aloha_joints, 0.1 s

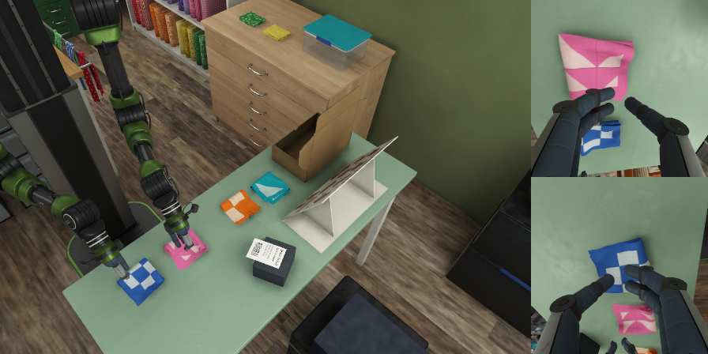R joints -17 -6 104 -19 -51 -148, 518 -116 88, 18 9 -98, -98 14 -17, 13, tips 0 -15 145, 12 15 147, -12 14 146. L joints -18 3 95 -15 -50 -156, 563 78 86, 15 -6 -99, 99 0 15, 12, tips 0 15 145, 12 -15 147, -12 -14 147. Torso joints 723. Base. Camera 1193 -190 1204, -45 46 -77, 69 72 2
[-0.320, 0.044, 1.650, -0.254, -0.879, -2.722, 0.10, 0.000, 0.015, 0.145, 0.012, -0.015, 0.147, -0.012, -0.014, 0.147, -0.298, -0.108, 1.813, -0.326, -0.884, -2.578, 0.10, 0.000, -0.015, 0.145, 0.012, 0.015, 0.147, -0.012, 0.014, 0.146, 0.723, 0.000, 0.000, 0.000]

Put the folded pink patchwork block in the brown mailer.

[-0.320, 0.043, 1.651, -0.255, -0.879, -2.721, 0.10, 0.000, 0.016, 0.145, 0.012, -0.014, 0.147, -0.012, -0.014, 0.147, -0.296, -0.108, 1.813, -0.323, -0.883, -2.581, 0.10, 0.000, -0.016, 0.145, 0.012, 0.014, 0.146, -0.012, 0.015, 0.146, 0.723, 0.000, 0.001, 0.001]
